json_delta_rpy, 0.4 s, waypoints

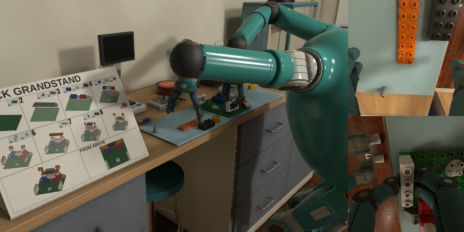R 367 87 55, 0 0 -100, 100 -2 0, 0, tips 0 -7 145, 12 7 146, -12 6 147. L 420 311 63, 1 0 -100, -100 -1 -1, 126, tips 0 76 145, 12 -74 147, -12 -74 147. Base. Camera -319 1129 494, 65 -67 -37, -72 -70 0

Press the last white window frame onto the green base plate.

{"right": {"position": {"x": -2.1, "y": 0.7, "z": -12.9}, "rotation": {"roll": -0.1, "pitch": -3.0, "yaw": 3.1}, "thumb": {"thumb_x": 0.0, "thumb_y": 10.9, "thumb_z": -5.6}, "index": {"index_x": 0.0, "index_y": -8.1, "index_z": -3.9}, "middle": {"middle_x": 0.0, "middle_y": -10.6, "middle_z": -4.9}}, "left": {"grip": 0.79, "thumb": {"thumb_x": 0.0, "thumb_y": -16.6, "thumb_z": 0.4}, "index": {"index_x": 0.0, "index_y": 17.8, "index_z": 0.4}, "middle": {"middle_x": 0.0, "middle_y": 18.5, "middle_z": 0.5}}, "base": {"forward": -0.1, "left": 0.1, "turn_left": 0.0}}
